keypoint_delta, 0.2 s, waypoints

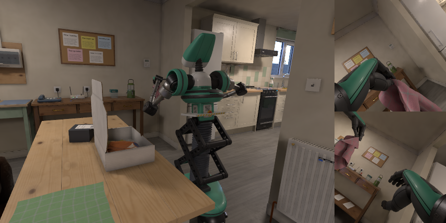R 228 275 1943, -66 48 58, -35 -88 32, 59, tips 15 10 124, 21 84 126, 4 84 125, -12 84 122, -28 85 109. L -87 124 1875, -9 72 69, 10 70 -71, 0, tips 12 -40 124, 22 -48 125, 3 -49 126, -13 -47 122, -27 -49 110. Base. Camera 1205, 1 21 98, 100 -3 0

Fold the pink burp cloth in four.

R500500500498496502501504499t500500500m500500501r500500500 L499500500501500500501500499t508462479i496520490m502513493r500500500l500499500 B500500500
